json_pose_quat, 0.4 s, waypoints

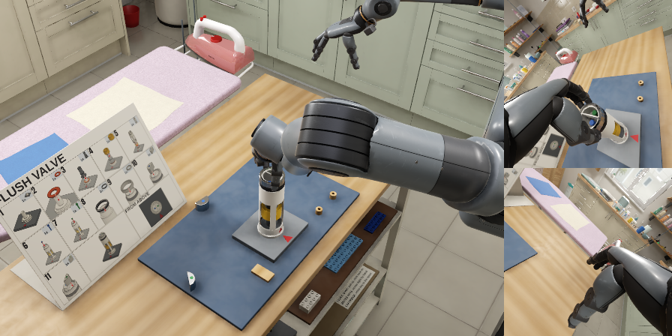R 556 -405 1094, 0 0 -100, 100 0 0, 96, tips 17 -13 122, 29 106 123, 6 107 125, -18 107 121. L 527 65 1061, 0 0 -100, -54 84 0, 53, tips 16 -12 123, 27 -81 124, 6 -82 124, -13 -42 57. Base. Camera 143 916 1940, 34 -65 -68, -89 -45 0
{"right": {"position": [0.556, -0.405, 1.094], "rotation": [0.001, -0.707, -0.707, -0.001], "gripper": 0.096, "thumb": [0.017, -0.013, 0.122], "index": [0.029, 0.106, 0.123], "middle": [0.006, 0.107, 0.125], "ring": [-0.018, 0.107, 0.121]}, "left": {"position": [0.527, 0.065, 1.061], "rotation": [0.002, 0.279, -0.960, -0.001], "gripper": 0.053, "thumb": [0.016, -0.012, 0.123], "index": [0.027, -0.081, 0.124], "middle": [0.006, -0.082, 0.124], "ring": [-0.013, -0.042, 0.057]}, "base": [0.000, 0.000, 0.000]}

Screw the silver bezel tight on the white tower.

{"right": {"position": [0.556, -0.404, 1.094], "rotation": [0.000, -0.707, -0.707, 0.000]}, "left": {"position": [0.528, 0.066, 1.061], "rotation": [0.002, 0.280, -0.960, -0.001], "thumb": [0.016, -0.011, 0.123], "middle": [0.006, -0.083, 0.125], "ring": [-0.014, -0.042, 0.057]}}
